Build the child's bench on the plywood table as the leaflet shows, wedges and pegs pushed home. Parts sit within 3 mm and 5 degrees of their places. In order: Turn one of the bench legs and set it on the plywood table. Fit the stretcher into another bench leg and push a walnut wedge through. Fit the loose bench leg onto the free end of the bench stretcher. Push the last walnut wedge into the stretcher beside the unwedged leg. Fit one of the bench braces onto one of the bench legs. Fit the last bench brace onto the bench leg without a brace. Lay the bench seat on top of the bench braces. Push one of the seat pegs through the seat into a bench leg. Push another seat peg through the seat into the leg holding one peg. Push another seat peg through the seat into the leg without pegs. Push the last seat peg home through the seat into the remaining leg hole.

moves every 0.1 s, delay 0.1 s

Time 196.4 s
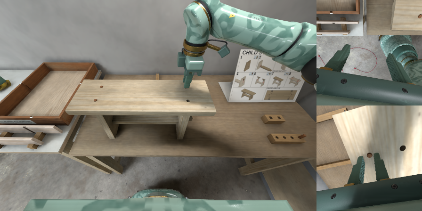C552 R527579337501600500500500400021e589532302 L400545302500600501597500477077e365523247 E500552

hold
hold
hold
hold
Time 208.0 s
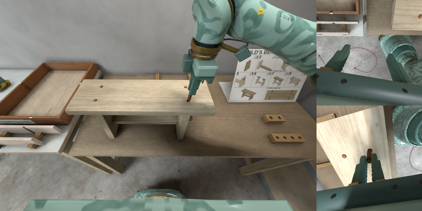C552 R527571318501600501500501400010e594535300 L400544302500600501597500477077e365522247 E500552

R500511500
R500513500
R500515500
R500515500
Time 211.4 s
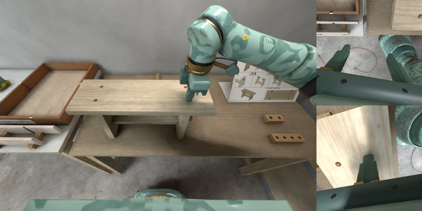C552 R527581318501600501500501400000e595542300 L400545302500600501597500477077e365522247 E500552

R501496499
R501489499500500500525
R505478498
R510470495500500500540
R521467492500500500531
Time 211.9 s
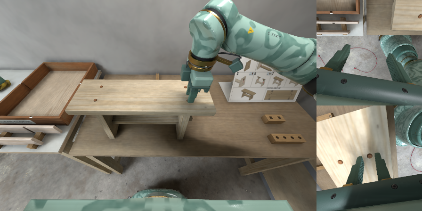C552 R529575318501600501500501400040e597536299 L400545302500600500597500477077e365522247 E500552

R532466488500500500525
R537466486
R537468486e528484478
R529475489e520487482
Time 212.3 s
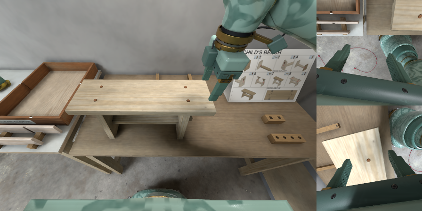C552 R542560313500600502500502400077e609527291 L400545302500600500597500477077e365522247 E500552

R520484493
R510492496
hold
hold
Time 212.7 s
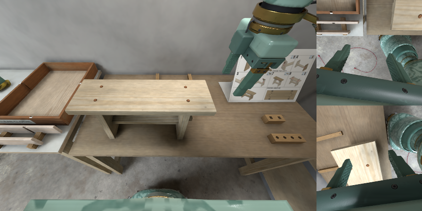C552 R550554311501600501500501400077e613524287 L400544302500600501597500477077e365522247 E500552

hold
R500499500
hold
hold
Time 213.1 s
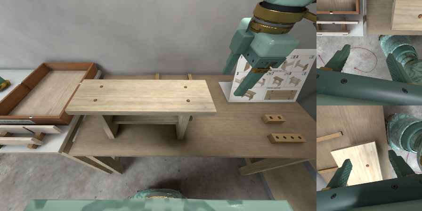C552 R549554311501600501500501400077e612524287 L400544302500600501597500477077e365522247 E500552

hold
hold
hold
hold
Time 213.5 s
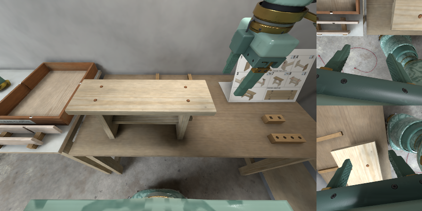C552 R549554311501600501500501400077e612524287 L400544302500600501597500477077e365522247 E500552

hold
hold
hold
hold
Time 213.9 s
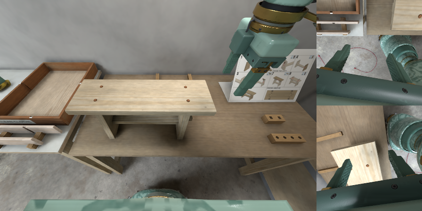C552 R549554311501600501500501400077e612524287 L400544302500600501597500477077e365522247 E500552

done
